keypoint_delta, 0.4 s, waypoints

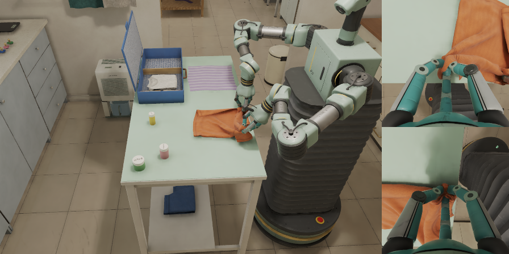R 268 983 1271, -2 100 0, 89 2 -46, 5, tips 0 -11 148, 11 6 148, -8 5 149. L 243 930 1039, -50 87 7, -52 -36 78, 0, tips 0 8 147, 8 -5 148, -6 0 148. Base. Camera 1855, 0 66 75, 100 1 0

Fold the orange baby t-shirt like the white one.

R500487503505501497495501502t500512494i485492492m516491491 L500500500491494513509506487t500482489i475514482m524510483 B500500500
